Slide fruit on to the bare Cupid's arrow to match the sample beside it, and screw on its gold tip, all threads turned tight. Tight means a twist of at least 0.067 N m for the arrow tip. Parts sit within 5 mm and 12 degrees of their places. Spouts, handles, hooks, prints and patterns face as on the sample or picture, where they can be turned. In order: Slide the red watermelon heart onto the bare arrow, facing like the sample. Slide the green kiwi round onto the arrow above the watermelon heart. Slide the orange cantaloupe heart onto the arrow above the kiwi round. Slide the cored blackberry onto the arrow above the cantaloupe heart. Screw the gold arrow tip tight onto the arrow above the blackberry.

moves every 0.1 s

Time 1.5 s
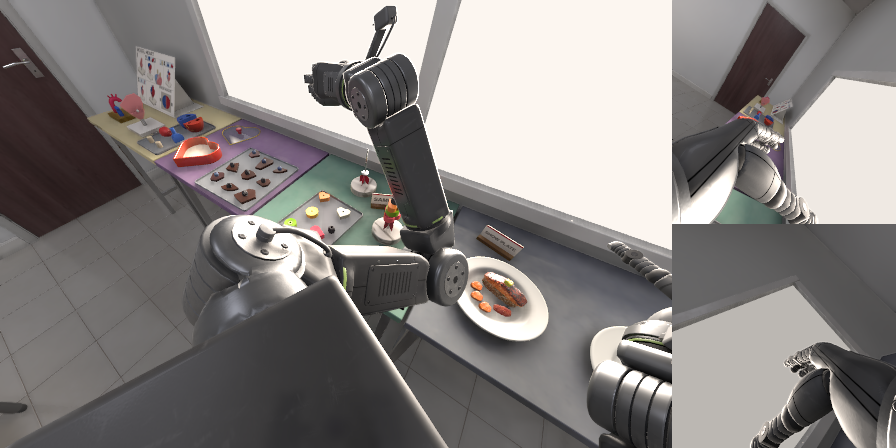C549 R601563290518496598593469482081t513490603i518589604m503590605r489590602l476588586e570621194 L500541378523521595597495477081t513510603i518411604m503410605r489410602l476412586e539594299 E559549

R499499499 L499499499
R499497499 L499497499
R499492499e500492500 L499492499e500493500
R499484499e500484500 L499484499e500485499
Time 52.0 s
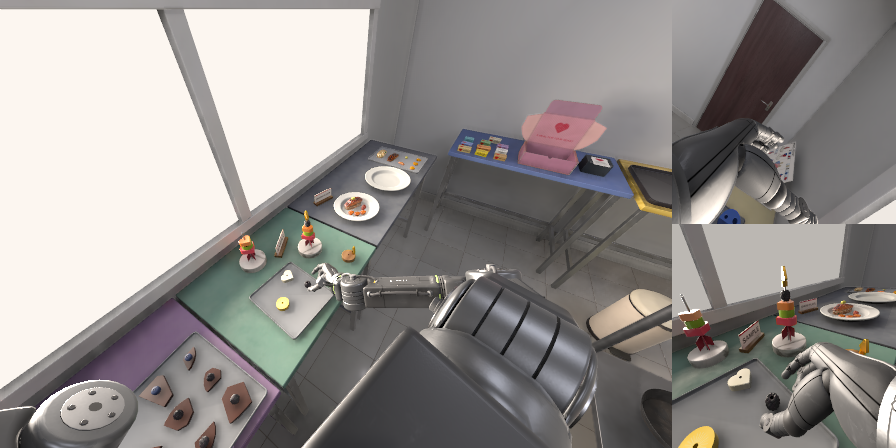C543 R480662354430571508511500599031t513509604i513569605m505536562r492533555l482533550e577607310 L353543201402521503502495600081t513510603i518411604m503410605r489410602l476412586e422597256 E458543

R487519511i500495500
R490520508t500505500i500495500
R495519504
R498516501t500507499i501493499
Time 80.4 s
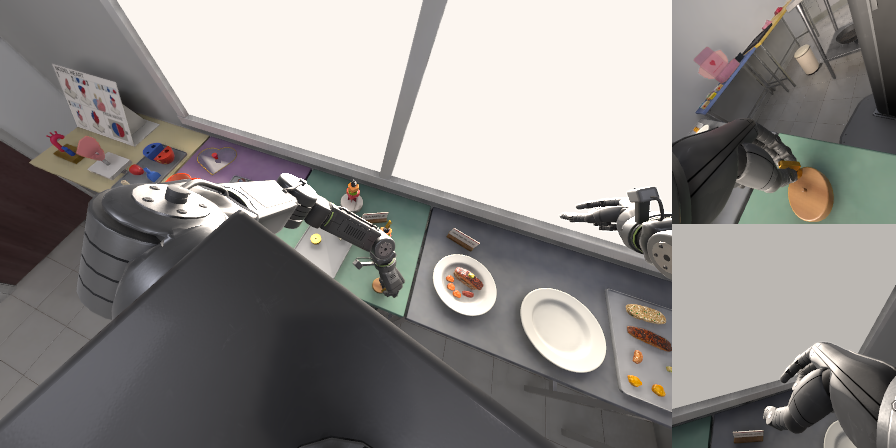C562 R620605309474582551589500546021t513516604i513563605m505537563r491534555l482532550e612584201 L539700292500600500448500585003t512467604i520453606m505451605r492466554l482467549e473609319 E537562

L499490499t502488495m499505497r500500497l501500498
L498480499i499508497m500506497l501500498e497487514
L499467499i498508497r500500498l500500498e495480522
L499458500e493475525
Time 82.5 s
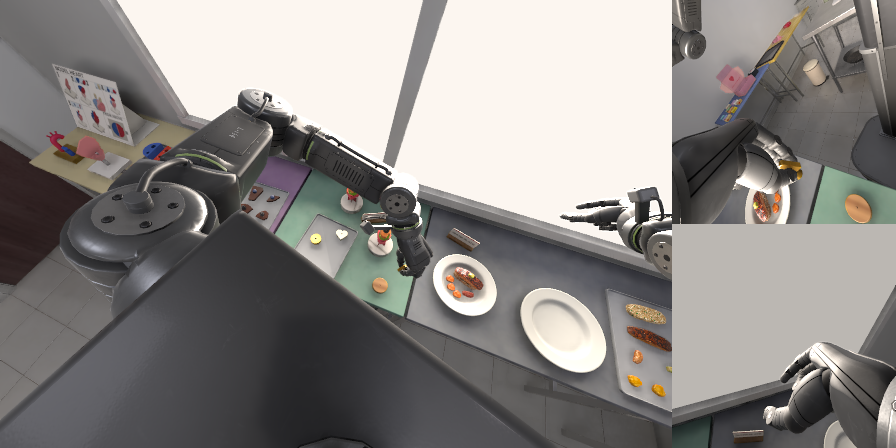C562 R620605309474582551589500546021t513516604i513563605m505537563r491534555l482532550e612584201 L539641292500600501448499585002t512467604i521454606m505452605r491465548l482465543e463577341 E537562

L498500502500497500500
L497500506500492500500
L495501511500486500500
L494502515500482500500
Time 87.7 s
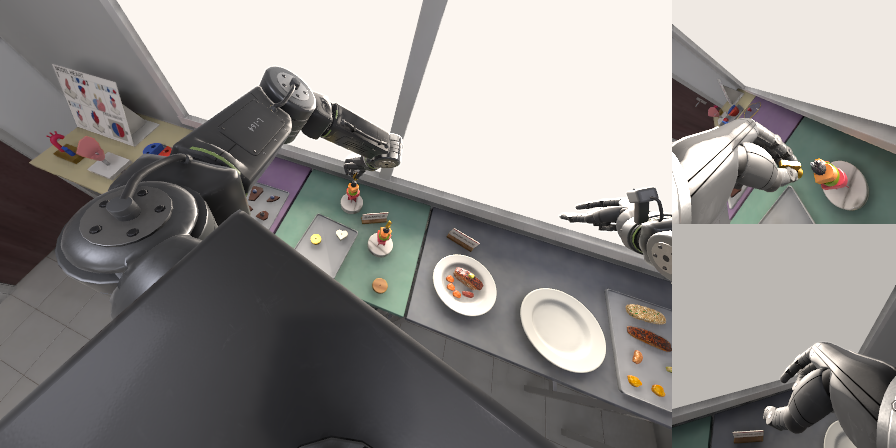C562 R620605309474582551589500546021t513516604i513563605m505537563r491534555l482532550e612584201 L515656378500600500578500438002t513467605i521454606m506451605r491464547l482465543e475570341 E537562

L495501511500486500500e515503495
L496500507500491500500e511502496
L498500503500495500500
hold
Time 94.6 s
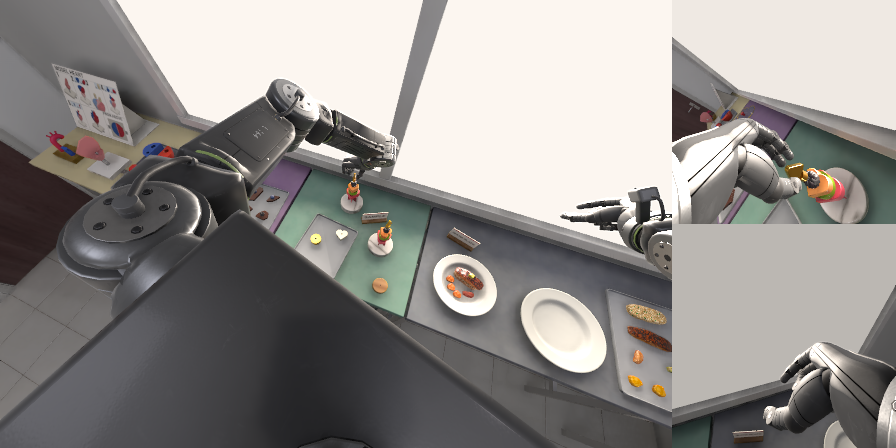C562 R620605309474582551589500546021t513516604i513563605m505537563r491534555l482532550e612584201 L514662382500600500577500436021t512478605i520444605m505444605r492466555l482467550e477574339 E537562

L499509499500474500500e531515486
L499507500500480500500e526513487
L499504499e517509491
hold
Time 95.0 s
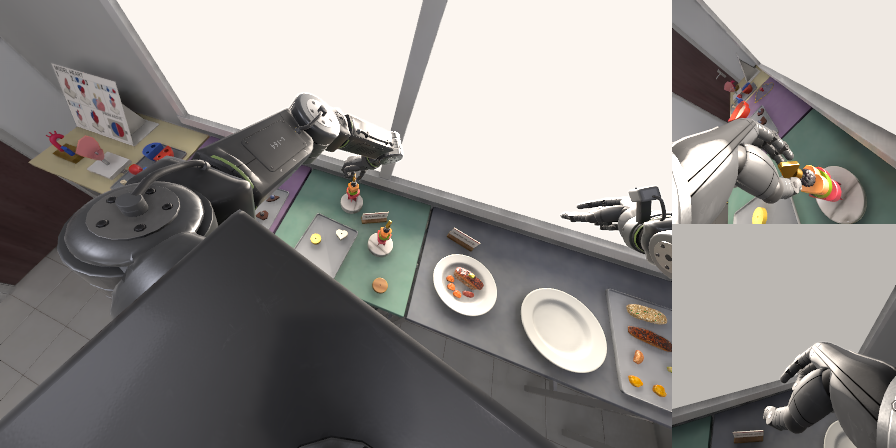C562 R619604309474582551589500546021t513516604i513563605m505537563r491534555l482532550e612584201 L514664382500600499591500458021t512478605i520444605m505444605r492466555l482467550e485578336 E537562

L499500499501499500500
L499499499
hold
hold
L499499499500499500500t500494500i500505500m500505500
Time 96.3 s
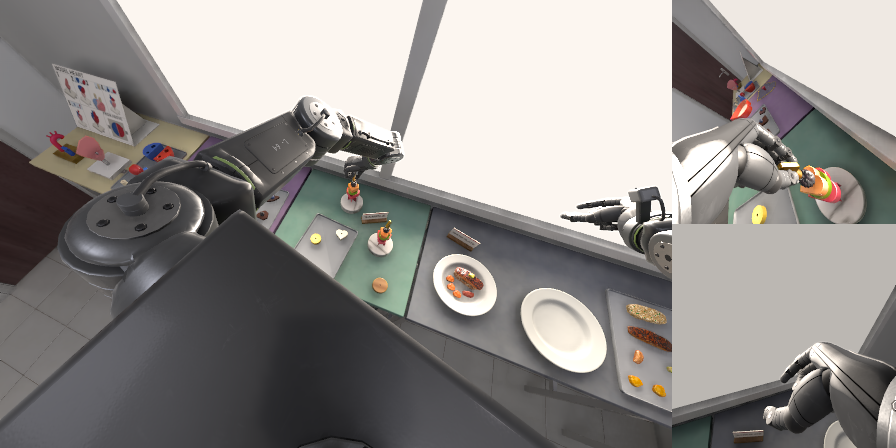C562 R619605309474582551589500546021t513516604i513563605m505537563r491534555l482532550e612584201 L514664383500600500589501454004t512470605i520453606m505454606r492466555l482467550e484578336 E537562

L499502500500554499500t504471486i497514493m499512492l501500498
L498502499499556499500t505469484i497514493m499515491r500500497
L498502499499557500500l500500498
L498502499500558500500m500514492r500500498l500500498
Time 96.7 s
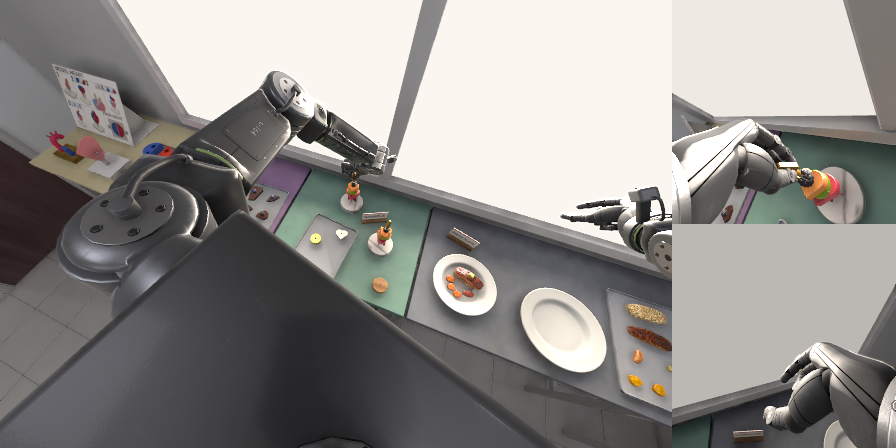C562 R620605309474582551589500546021t513516604i513563605m505537563r491534555l482532550e612584201 L515665383500600500542500409001t512468604i519455605m504455605r492466552l482467548e471571342 E537562

L498503500500558500500r500500498
L498503500500558499500t504470484r500500498l500500498
L499502500499558500500
L500502500500558500500r500500498l500499498
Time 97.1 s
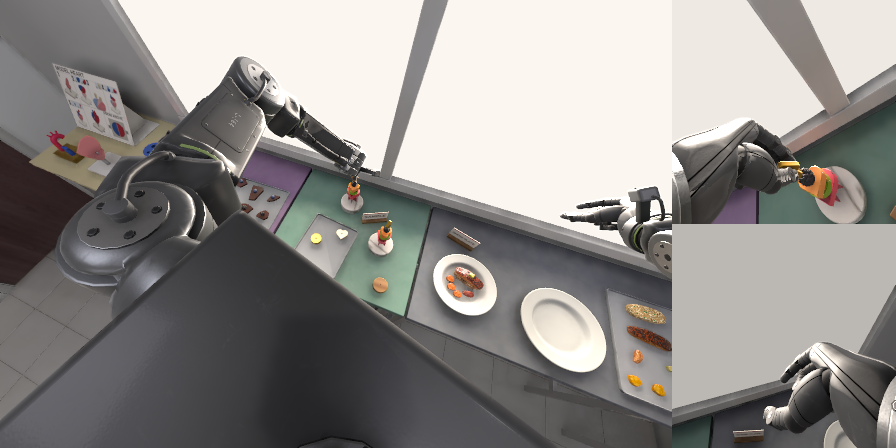C562 R620604309474582551589500546021t513516604i513563605m505537563r491534555l482532550e613584202 L515665383500600500475500403001t514468604i519455605m506454605r492467550l482467545e459567344 E537562

L500503500500557500500
L499503500500557499500
L499502500500558499500r500499499l500499499
L499502500500558500500
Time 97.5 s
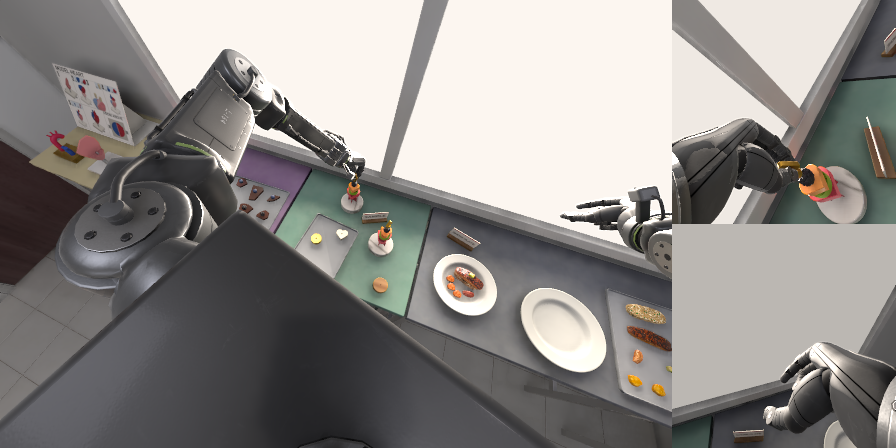C562 R620604309474582551589500546021t513516604i513563605m505537563r491534555l482532550e613584202 L516665383500600500419501441001t514468604i519455605m506454605r492466549l482465544e456565344 E537562

L500502500500558500500
L500502500500557501500
L499502500500557501500t502471484i498513494r500499499l500500499
L499502499500547501500
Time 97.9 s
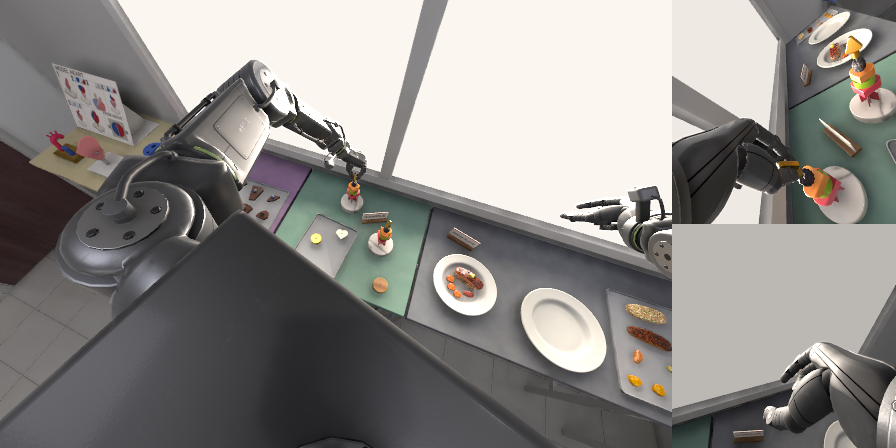C562 R620604309474582551589500546021t513516604i513563605m505537563r491534555l482532550e613584201 L516665383500600500400500498001t514468604i519455605m506454605r492466548l482465543e464569343 E537562

L499502499499529500500
hold
hold
hold
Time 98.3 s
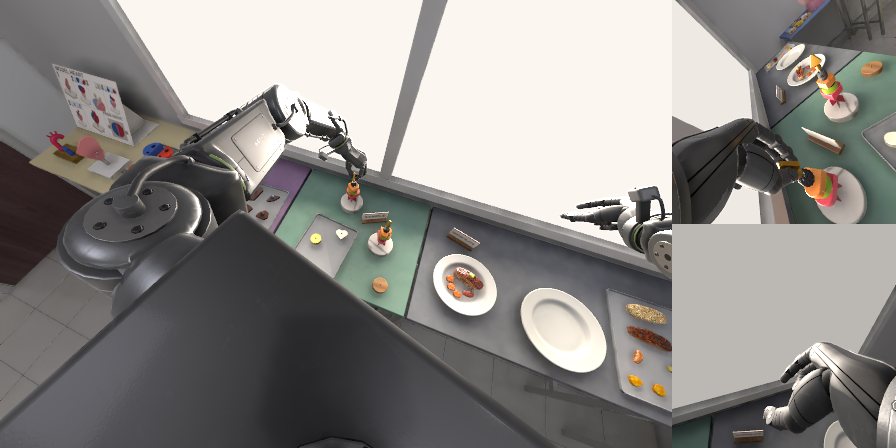C562 R620605309474582551589500546021t513516604i513563605m505537563r491534555l482532550e612584201 L515665383501600499405501531001t514468604i521455605m506454605r492465547l482465542e469576341 E537562

hold
L499498499t500484494i498506498m499508496
L499497499t501500500i500500501m500501500
L499495499t500501500i500499500m500499500
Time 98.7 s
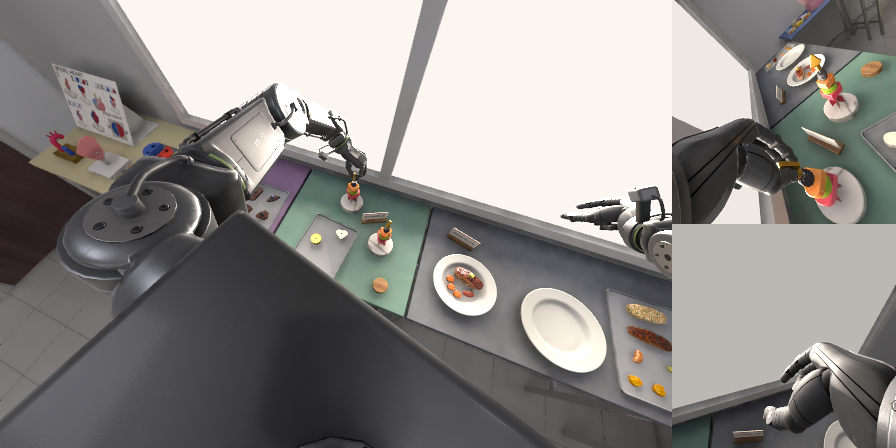C562 R620605309474582551589500546021t513516604i513563605m505537563r491534555l482532550e612584201 L515664383500600499405501532003t513469604i522454606m506453605r492465547l482465542e469575341 E537562

L499492499501499500500t500501500i500499500m500498500e493494503
L498491499501492500500t500501499i500498499m500498499e484489505
L498490498500484500500t500502499i500498499m500498499e475485505
L498492498500478500500t500508500i500492500m500493500r500501503l500501503e473486505
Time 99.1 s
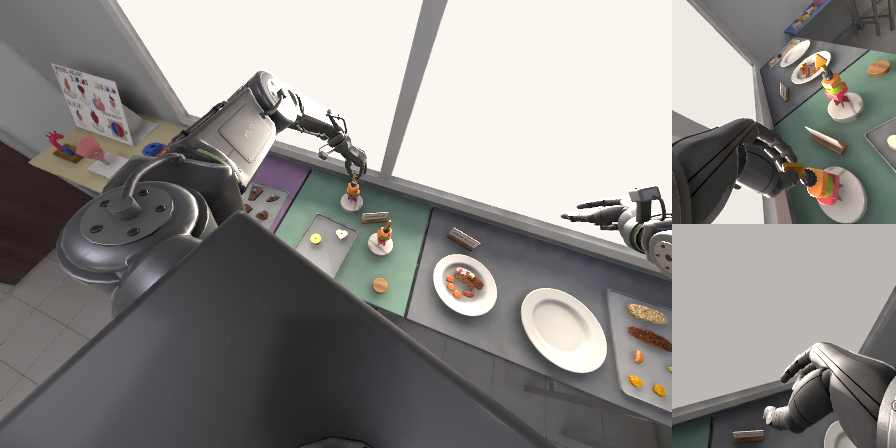C562 R619604309474582551589500546021t513516604i513563605m505537563r491534555l482532550e612584201 L515662382500600500403500524007t514471604i522452605m506450605r492465547l482465542e463571342 E537562

L499493499500474500500t499507500i499492500m499493500e474488503
L499496499500463500500r500501506l501502505e473487502
L500497499500453500500i499498500m499498500l500500503e481480502
L501498499500451499500l500500502
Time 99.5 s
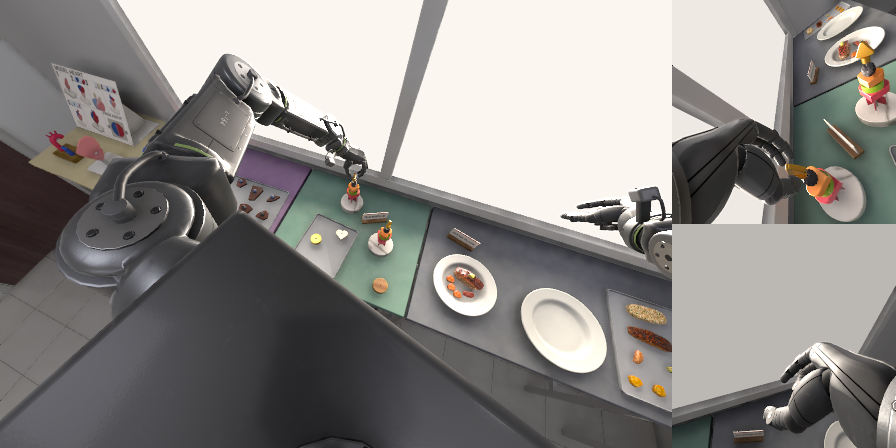C562 R620605309474582551589500546021t513516604i513563605m505537563r491534555l482532550e613584201 L515661382499600500401499483021t513477604i521444605m505444605r492466553l482467547e454565343 E537562

L501497499501456499500i499500500r500500502l500500501
L500498500501461499500l501501502e511484502
L499499501501459500500t500500501e507495501
L498500500500451501500r500500501e498508499
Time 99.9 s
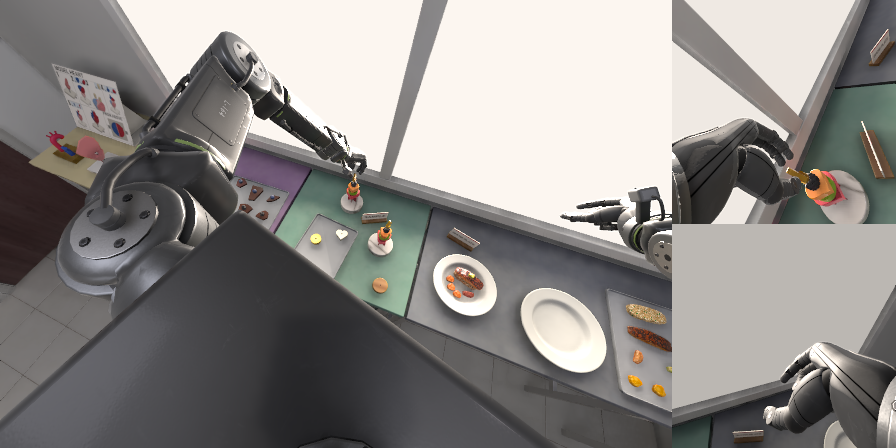C562 R620605309474582551589500546021t513516604i513563605m505537563r491534555l482532550e612584201 L516660383502600500423502436021t513478604i520444605m505444605r492466555l482467549e456559344 E537562

L497501499499443501500l500500501e494523497
L497501498499439501500e497534495
L497500499499438501500
L497500499500437501500
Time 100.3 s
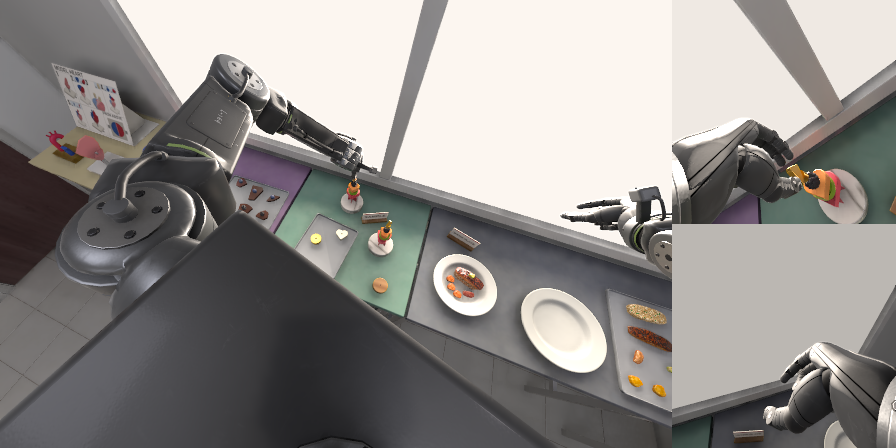C562 R620604309474582551589500546021t513516604i513563605m505537563r491534555l482532550e613584201 L515660383501600499482500402021t513478605i520444605m505444605r492466555l482467550e455568343 E537562

L498499499500437501500e538519495
L499500499501437501500
L500501498501444501500e548511492
L500505498501457500500e544507492
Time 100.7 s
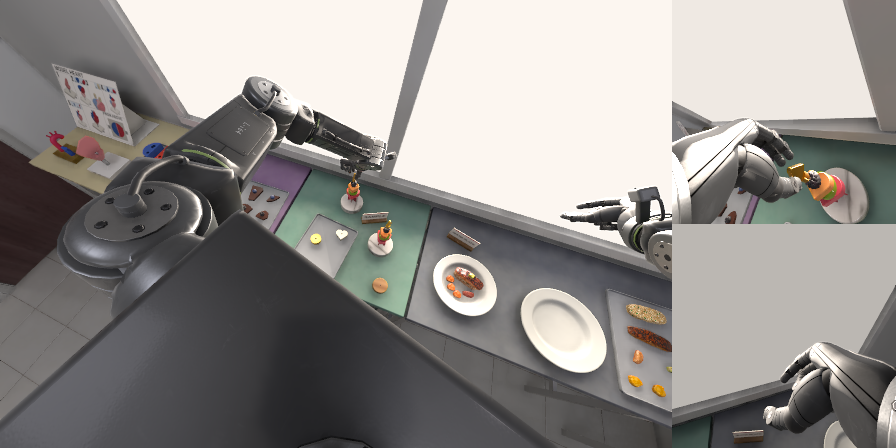C562 R620605309474582551589500546021t513516604i513563605m505537563r491534555l482532550e612584201 L514661383500600499553499415021t513478605i520444605m505444605r492466555l482467550e467574341 E537562

L500507499501468500500e536507491
L500508500501474500500e532509490
L499507500501480500500e526509491
L499504500501488500500
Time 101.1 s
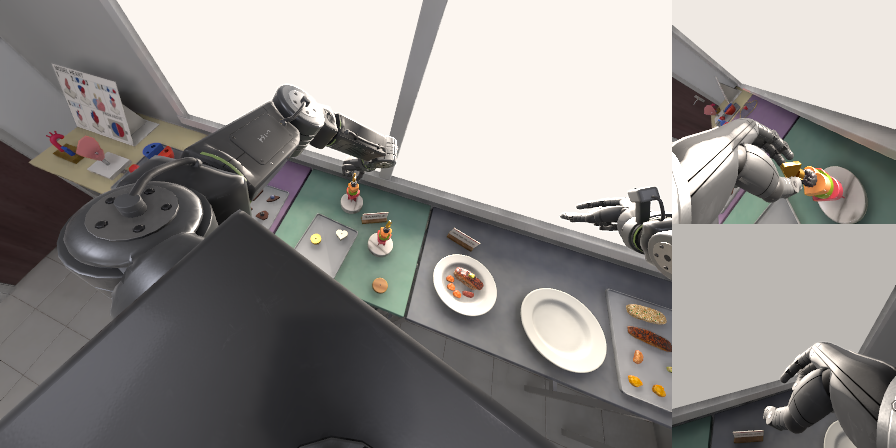C562 R620605309474582551589500546021t513516604i513563605m505537563r491534555l482532550e612584201 L514664382500600500579499439021t513478605i520444605m505444605r492466555l482467550e478576338 E537562

hold
hold
L499499499500500500500
L499499499
L499499499500498500500t500494500i500504500m500505500
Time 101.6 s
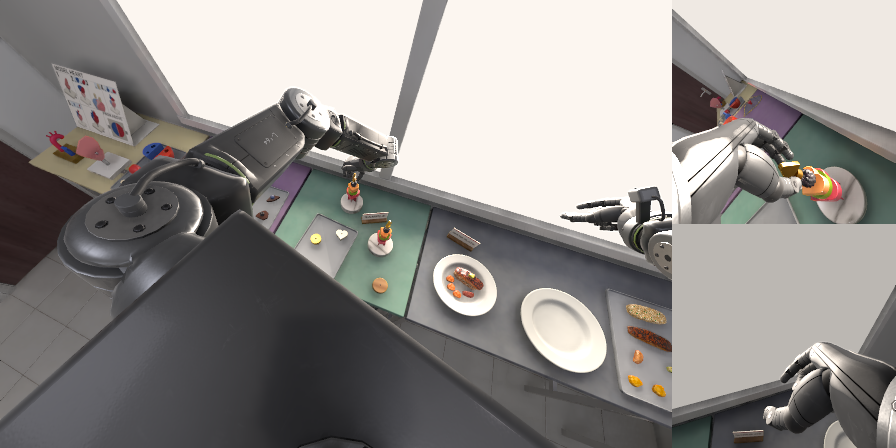C562 R620605309474582551589500546021t513516604i513563605m505537563r491534555l482532550e612584201 L514664383500600500582500442021t513478605i520444605m505444605r492466555l482467550e480576338 E537562

L500499499500493500500
L500499498500489500500t500494499i500504500m500505500
L500499498500487500500t500494499i500505500m500505500
L499499499500489500500t500495500m500505500
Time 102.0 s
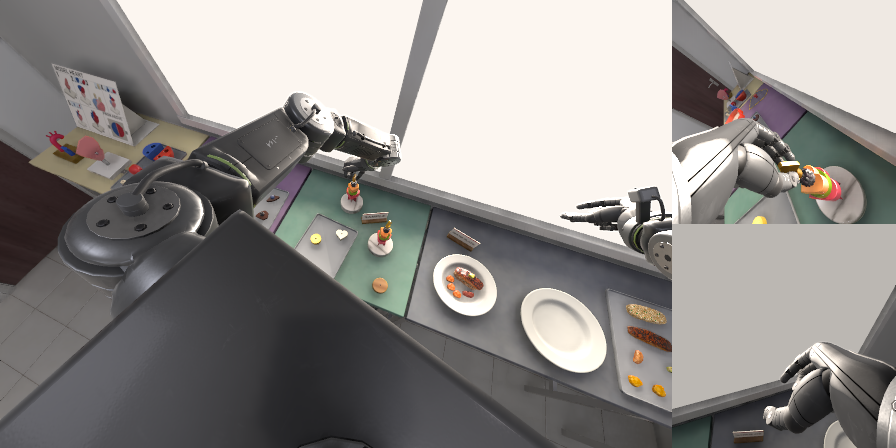C562 R620605309474582551589500546021t513516604i513563605m505537563r491534555l482532550e612584201 L515664382500600500587500451009t513471604i520449605m505450605r492466555l482467550e482578337 E537562

Lt499500500i500505500m500505500
L499499499500507500500t500502500i500505500m500505500
L499500500500527500500t500500499i500501500m500501500
L499501500500544500500t501487496i499505498m500505497r500500499l500500499
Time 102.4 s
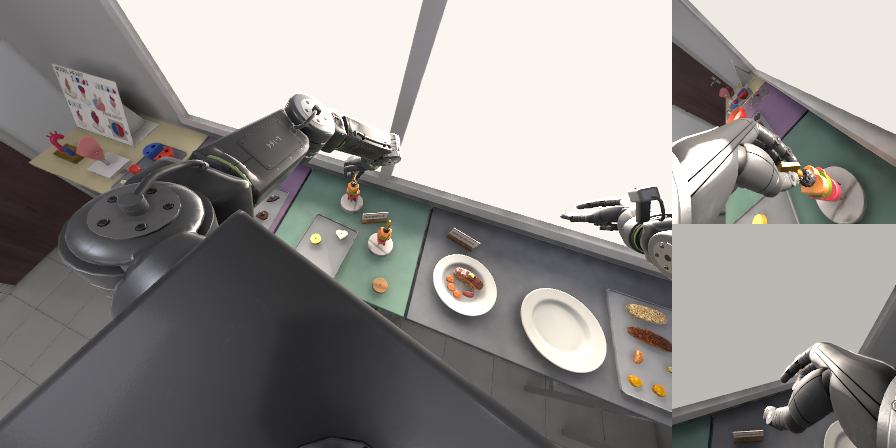C562 R619605309474582551589500546021t513516604i513563605m505537563r491534555l482532550e612584201 L515664383500600500584500446005t512471604i520453606m505454606r492466555l482467550e481577337 E537562

L499502500500553500500t503475490i498510495m499509494r500500497l500500498
L499502499500555500500t504469485i497514494m499514492l501500498
L499502500500555499500i497512494m499514492l501500498
L499502500499555499500r500500498l501500498
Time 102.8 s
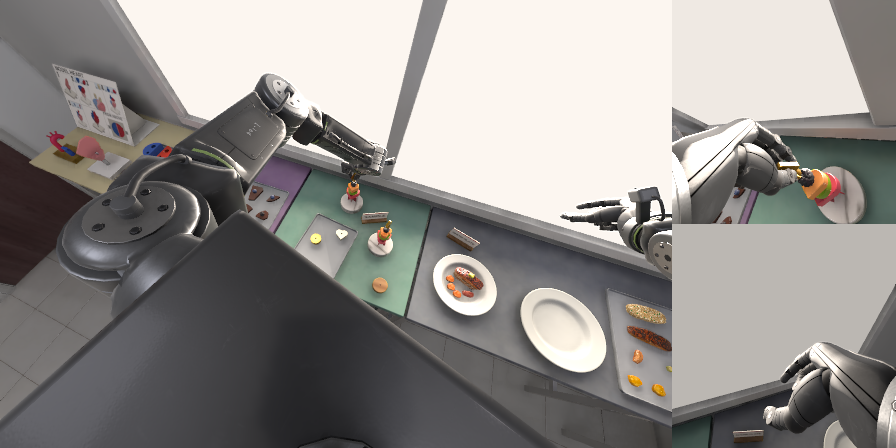C562 R620605309474582551589500546021t513516604i513563605m505537563r491534555l482532550e612584201 L515665383500600500535500406001t512468604i520454605m504455605r492466553l483467548e468572342 E537562

L499503500499556499500i497513494r500500498l500500498
L499503500500556500500r500500498l500500498
L499503500500556500500
L499502501500555500500r499500498l500500498
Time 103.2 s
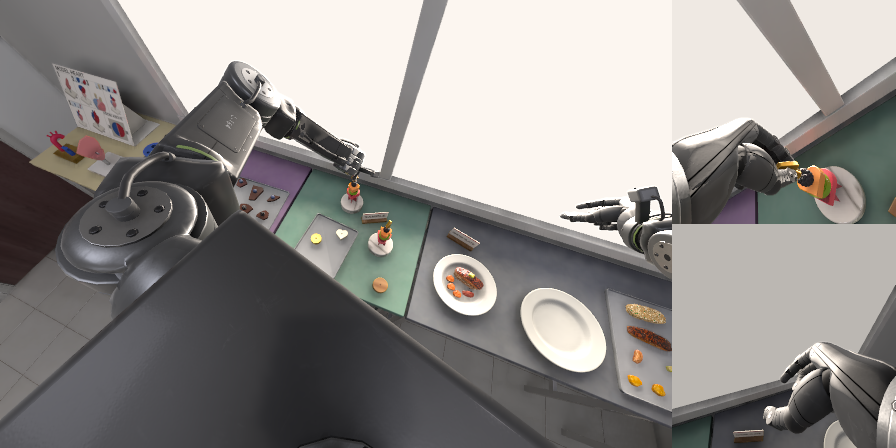C562 R620605309474582551589500546021t513516604i513563605m505537563r491534555l482532550e613584202 L516665383500600500470500405001t512468604i517454605m503455605r492466550l483467546e457568344 E537562

L499502501499555500500
L499503501500555499500
L499502501500556499500t503472485r500499499l500499499
L500502501500556499500
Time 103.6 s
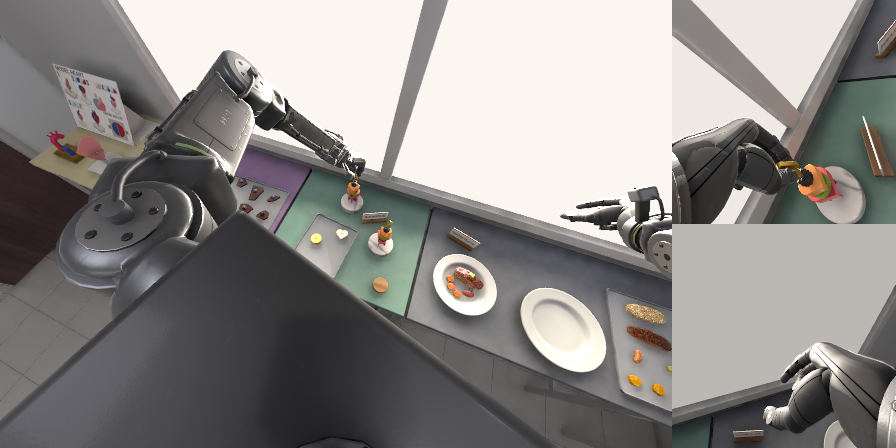C562 R620605309474582551589500546021t513516604i513563605m505537563r491534555l482532550e613584202 L516665383500600500417500444001t513468604i517454605m503455604r492466549l482467544e456565345 E537562

L500502501500556500500
L500502501500555500500
L499503500500555501500t502472486r500499499l500499499
L499502500500545501500
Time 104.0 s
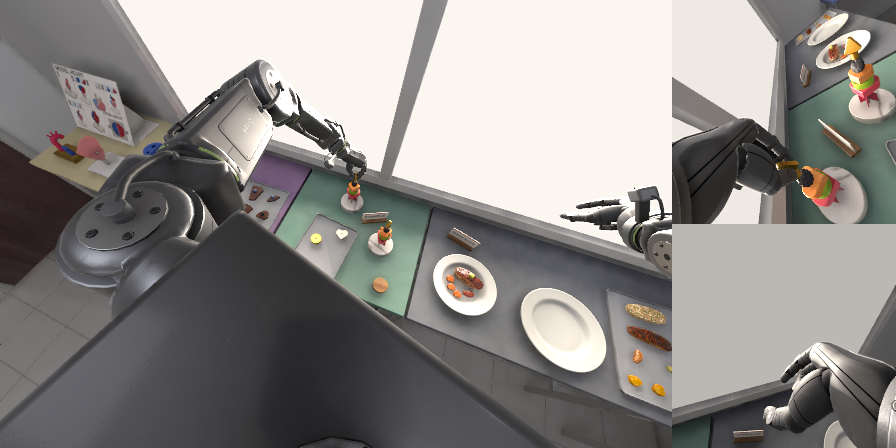C562 R620605309474582551589500546021t513516604i513563605m505537563r491534555l482532550e613584202 L516665383500600500400500507001t513467604i517453605m503455605r492465548l482466543e466569343 E537562

L499502499500528501500
hold
L500502500500503500500
Lt501472486m501512493r500499499
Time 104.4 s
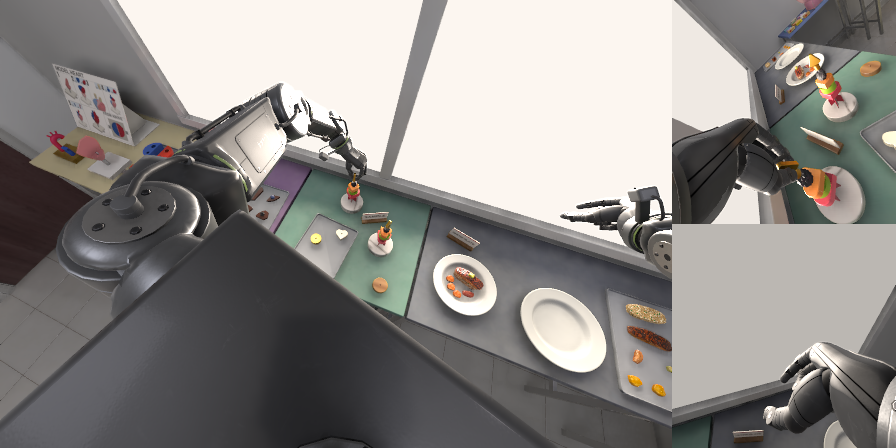C562 R620605309474582551589500546021t513516604i513563605m505537563r491534555l482532550e612584201 L515665383500600500405500532001t513467604i517453605m503455605r492465547l482465543e470575341 E537562

hold
hold
hold
L500499500t500485494i500508497m503508496
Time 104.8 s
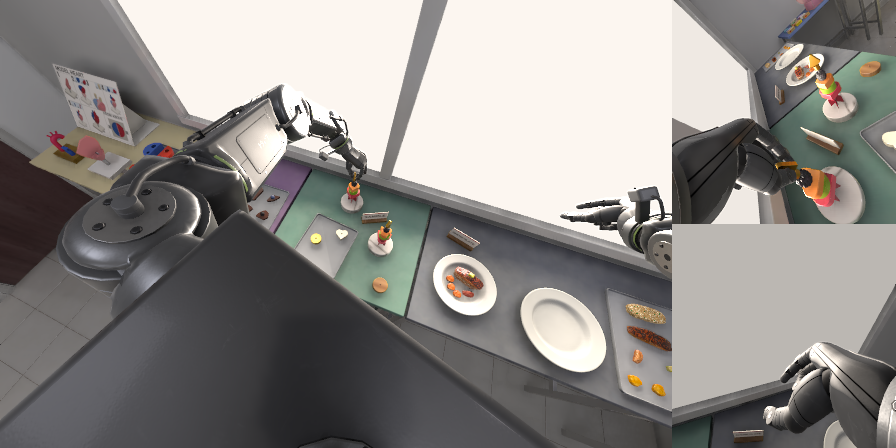C562 R620605309474582551589500546021t513516604i513563605m505537563r491534555l482532550e613584202 L515665383500600500405500532001t511467604i517453605m501455604r492464547l482465543e471575341 E537562

L500497500t501500500i501500500m500501500
L501495501t500501500i500499500m499499500
L501493501500498500500t500501500i499498500m499498500e495496501
L500491501500491500500t499501500i499498500m499498500e486491504
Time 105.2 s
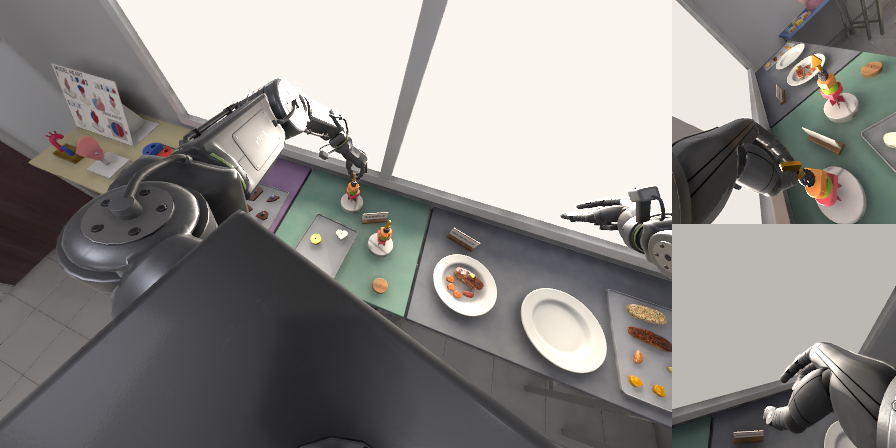C562 R620605309474582551589500546021t513516604i513563605m505537563r491534555l482532550e612584201 L515664382499600499405499531006t512471605i517451605m501454605r492464547l482465543e469573341 E537562

L500490500500484500500t499502499i500497500m499497500r500500501e479487506
L500491500501478500500t500507499i501493500m501492500l500501501e475485506
L500493500501475500500i502494500m503492500r500502505l500502505e475487504
L500496500501464499500t501505500i502496500r500501503l500501503
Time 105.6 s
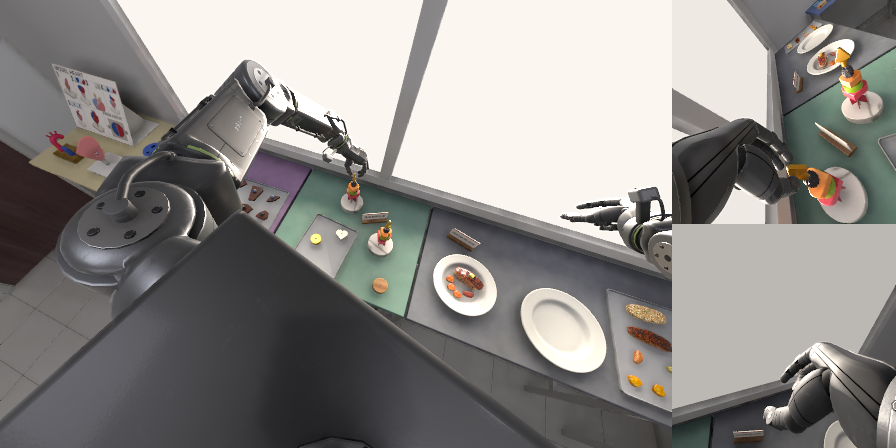C562 R620605309474582551589500546021t513516604i513563605m505537563r491534555l482532550e612584201 L516661383499600500400499505019t512477604i518445605m502446605r492465550l482467546e461568343 E537562

L501497500500453499500m503497501r500501505l500500502
L500498499500444499500i501499500r500501504l501500501
L500498499500441499500m502499500r500501504
L499499500501440500500t500500501i501500500l500500501e505490501
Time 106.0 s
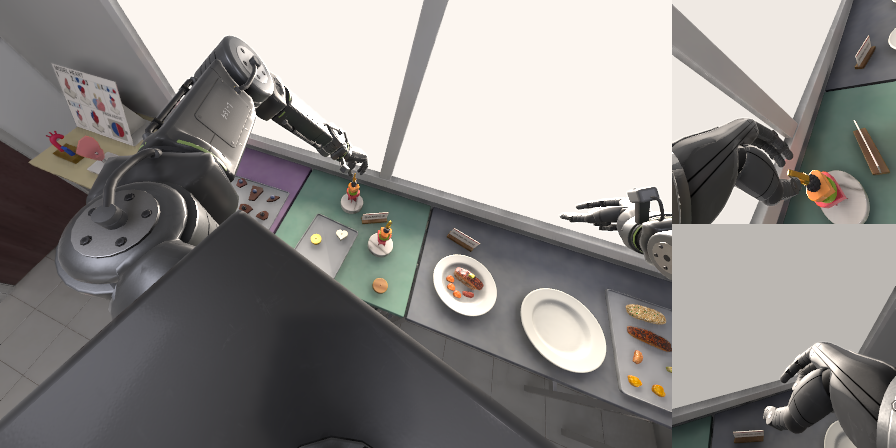C562 R620605309474582551589500546021t513516604i513563605m505537563r491534555l482532550e613584201 L516661383501600499418501443022t512478604i519444605m505444605r492467555l482467547e457561344 E537562

L498500500501441501500l500500501e499507499
L497501499500441502500l500500501e494525497
L496501498499441502500t502497500l500500501e498533495
L497501499499440501500l500500502e513530495
